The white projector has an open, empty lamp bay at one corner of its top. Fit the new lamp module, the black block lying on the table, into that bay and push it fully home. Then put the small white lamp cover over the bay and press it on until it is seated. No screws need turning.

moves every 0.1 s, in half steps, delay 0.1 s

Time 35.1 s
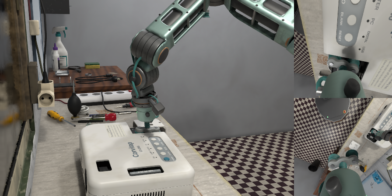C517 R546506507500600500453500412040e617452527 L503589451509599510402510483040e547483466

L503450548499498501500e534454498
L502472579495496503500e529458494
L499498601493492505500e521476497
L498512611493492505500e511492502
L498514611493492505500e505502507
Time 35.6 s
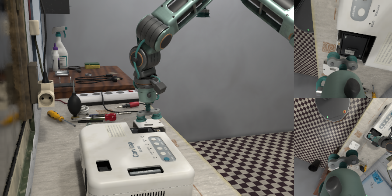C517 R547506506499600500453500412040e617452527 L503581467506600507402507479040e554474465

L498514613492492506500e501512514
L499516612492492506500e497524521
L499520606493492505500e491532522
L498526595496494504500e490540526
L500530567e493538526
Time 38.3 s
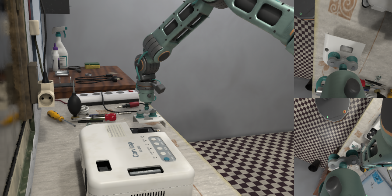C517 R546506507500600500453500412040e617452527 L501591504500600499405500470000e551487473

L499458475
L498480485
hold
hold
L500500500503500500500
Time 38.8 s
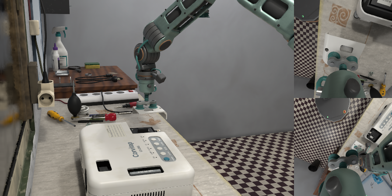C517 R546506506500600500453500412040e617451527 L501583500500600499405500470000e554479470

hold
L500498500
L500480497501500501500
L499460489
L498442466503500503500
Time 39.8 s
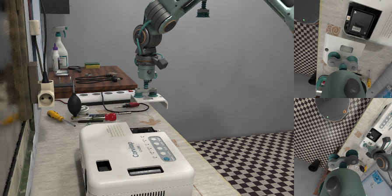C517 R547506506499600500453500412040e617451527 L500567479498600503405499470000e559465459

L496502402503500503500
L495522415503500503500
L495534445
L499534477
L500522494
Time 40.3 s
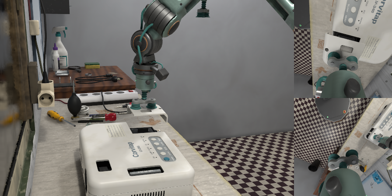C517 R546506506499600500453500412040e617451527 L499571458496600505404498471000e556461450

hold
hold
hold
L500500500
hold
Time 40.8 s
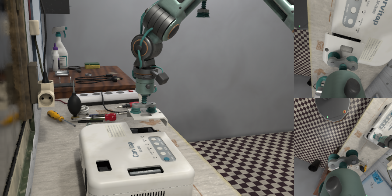C517 R547506506499600500453500412040e617451527 L499573458496600504404497471000e555463451

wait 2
L499516501501498501500
L496530502
L497536500
L497532500501500501500
L499528499
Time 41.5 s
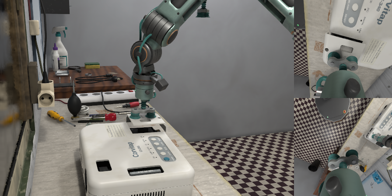C517 R546506507499600500453500412040e617451527 L499578458496600504405497470000e552466452

L499524499
L500516500
hold
L500500500
hold
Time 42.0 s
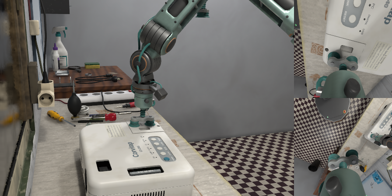C517 R546506506499600500453500412040e617451527 L498583458495600504405497470000e550469453

L500500500
L500508500
L500516500
L499524501
L499530501
hold
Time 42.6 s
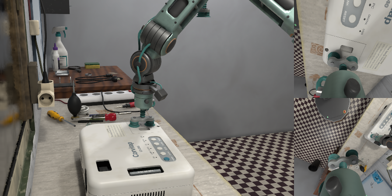C517 R547506506499600500453500412040e617451527 L498584458495600504405496470000e549470453

L501528501
hold
L501528501
L501526501
L501518501
L501508501
L501502501
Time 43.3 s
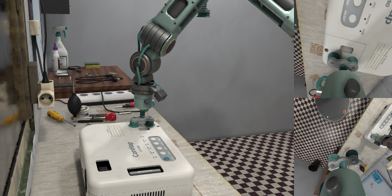C517 R547506506499600500453500412040e617452527 L498584458495600504405497470000e549470453

L503496500
L501494501
L501492501
hold
hold
L501494501500500500530
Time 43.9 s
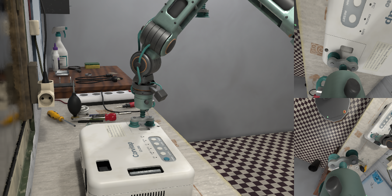C517 R546506506500600500453500412040e617452527 L498584458495600504405496470000e549469453

hold
hold
hold
hold
hold
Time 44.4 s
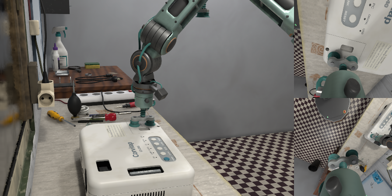C517 R547506506499600500453500412040e617451527 L499583458495600504405496470040e550469453

L499492499
L501476499
L503454497
L505432497
L504416498
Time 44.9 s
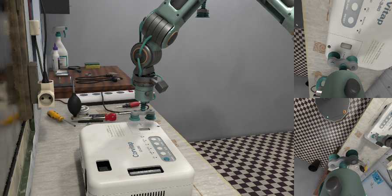C517 R546506506500600500453500412040e617451527 L499576458495600504405496470040e552466452

L503408497
L504420496
L503442497
L501466499
hold
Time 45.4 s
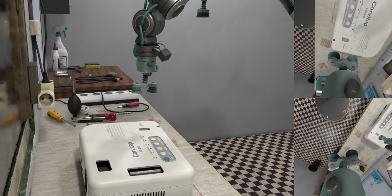C517 R547506506499600500453500412040e617451527 L500556457495600504405496470040e563455447

hold
hold
hold
hold
hold
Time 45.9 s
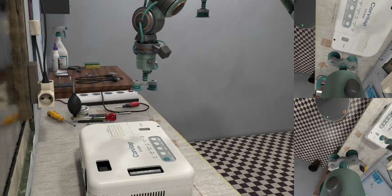C517 R546506506499600500453500412040e617451527 L500556457495600504405496470040e564454446

hold
hold
hold
hold
hold
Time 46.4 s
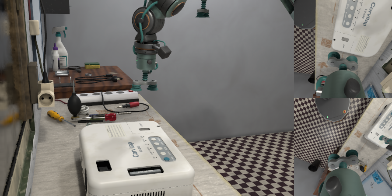C517 R546506506500600500453500412040e617451527 L500556457495600504405497470040e564454446

done
